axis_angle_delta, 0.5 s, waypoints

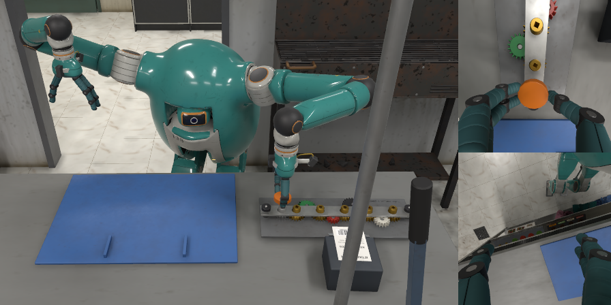R 301 -319 210, 0 0 -100, 0 100 0, 126, tips 0 -75 146, 12 74 147, -12 74 147. L 446 364 84, 1 0 -100, 97 23 1, 39, tips 0 27 144, 12 -29 146, -12 -28 146. Base. Camera 1439 471 902, -80 -21 -56, -25 97 0

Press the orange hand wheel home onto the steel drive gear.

right position: 0.0 0.0 0.1; rotation: -0.08 -1.00 0.04 0.1; index: 0.0 0.0 0.0; middle: 0.0 0.0 0.0
left position: 0.0 0.1 -0.1; rotation: -0.42 0.90 0.09 0.4; gripper: 2.4; thumb: 0.0 -2.0 -0.6; index: 0.0 1.6 -0.4; middle: 0.0 1.4 -0.4
base: 0.0 0.0 0.0
